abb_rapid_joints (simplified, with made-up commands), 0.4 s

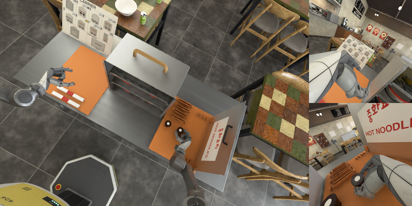R joints 60 65 -120 73 -52 -37 -120, 702 -444 40, 64 54 -55, 64 -77 0, 21, tips 14 24 134, 17 76 135, 7 47 76, -11 44 68. L joints 88 80 -132 130 -27 -60 -153, 605 259 277, 63 -63 -46, -71 -71 0, 40, tips 12 -12 134, 16 -90 136, 7 -47 80, -11 -43 71. Torso joints 809. Base. Camera 382 -204 1077, 37 1 -93, 44 -88 17
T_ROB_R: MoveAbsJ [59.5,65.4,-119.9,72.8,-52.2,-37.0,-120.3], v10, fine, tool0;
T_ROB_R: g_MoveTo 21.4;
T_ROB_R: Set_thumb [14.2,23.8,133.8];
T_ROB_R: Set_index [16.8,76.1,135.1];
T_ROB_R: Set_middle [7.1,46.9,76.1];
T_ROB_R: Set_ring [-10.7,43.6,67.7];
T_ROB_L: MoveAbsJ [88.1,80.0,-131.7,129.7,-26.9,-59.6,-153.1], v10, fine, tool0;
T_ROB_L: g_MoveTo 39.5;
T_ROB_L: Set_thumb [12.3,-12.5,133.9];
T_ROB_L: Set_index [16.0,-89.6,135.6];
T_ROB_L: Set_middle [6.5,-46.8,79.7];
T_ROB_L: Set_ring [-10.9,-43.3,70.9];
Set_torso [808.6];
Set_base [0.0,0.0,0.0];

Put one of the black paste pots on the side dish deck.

T_ROB_R: MoveAbsJ [60.3,66.1,-120.3,74.0,-51.7,-37.1,-120.9], v20, fine, tool0;
T_ROB_R: g_MoveTo 6.4;
T_ROB_R: Set_thumb [16.2,45.7,128.4];
T_ROB_R: Set_index [19.0,55.2,129.2];
T_ROB_R: Set_middle [7.1,46.9,71.2];
T_ROB_R: Set_ring [-10.7,44.6,62.5];
T_ROB_L: MoveAbsJ [88.2,80.0,-131.7,129.8,-26.9,-59.6,-153.1], v10, fine, tool0;
T_ROB_L: Set_thumb [12.1,-12.8,133.9];
T_ROB_L: Set_middle [6.6,-46.8,79.8];
T_ROB_L: Set_ring [-10.9,-44.0,70.4];
Set_base [0.0,-0.1,0.0];
